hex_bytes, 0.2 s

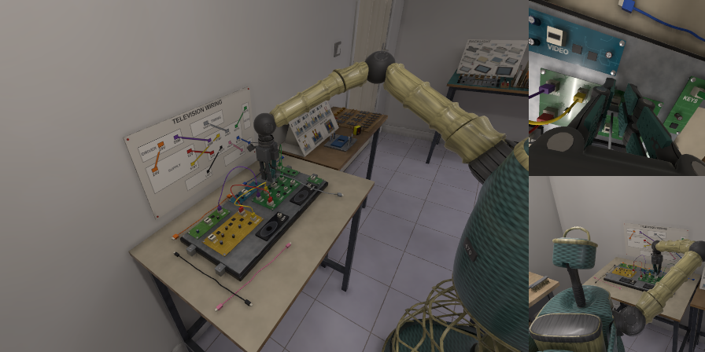R -24 633 953, 1 100 -1, 60 0 80, 17. Base. Camera 718, -4 55 83, 100 7 0

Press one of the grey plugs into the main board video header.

7FD80782C7C47F0801EEC800800800
